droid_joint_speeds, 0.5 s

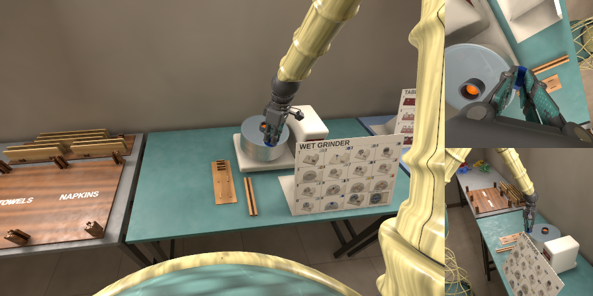R joints 144 4 -3 114 -3 -30 132, 670 -266 1079, -1 1 -100, -72 69 1, 16. Torso joints 767. Base. Camera 129 -9 1616, 69 -8 -72, -12 -99 0

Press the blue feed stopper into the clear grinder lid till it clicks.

[-0.22, 0.12, 0.10, -0.56, -0.17, -0.34, -0.37, 0.92, -0.002, 0.000, 0.000, 0.000]
